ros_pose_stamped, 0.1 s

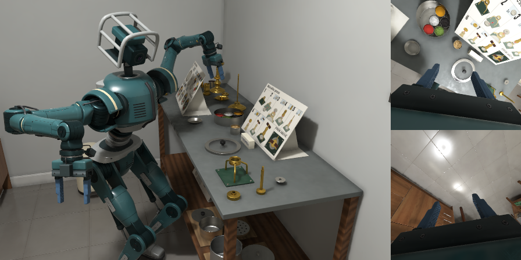R 300 -609 1001, 18 -28 -94, 94 34 7, 76. L 263 421 1141, 21 19 -96, 91 -40 12, 76. Base. Camera 1075 -1206 1621, -46 79 -40, 87 50 0
right_pose: {position: {x: 0.3005, y: -0.6094, z: 1.0014}, orientation: {x: 0.569, y: 0.805, z: -0.065, w: 0.156}}
right_gripper: {position: 0.0760}
left_pose: {position: {x: 0.2628, y: 0.4205, z: 1.1406}, orientation: {x: -0.824, y: -0.549, z: -0.140, w: 0.020}}
left_gripper: {position: 0.0758}
base: {forward: 0.0000, left: 0.0000, turn_left: 0.000}

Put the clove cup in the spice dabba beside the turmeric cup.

right_pose: {position: {x: 0.3003, y: -0.6089, z: 1.0019}, orientation: {x: 0.569, y: 0.805, z: -0.065, w: 0.156}}
left_pose: {position: {x: 0.2627, y: 0.4212, z: 1.1403}, orientation: {x: -0.824, y: -0.549, z: -0.139, w: 0.019}}
base: {forward: -0.0055, left: 0.0066, turn_left: 0.002}
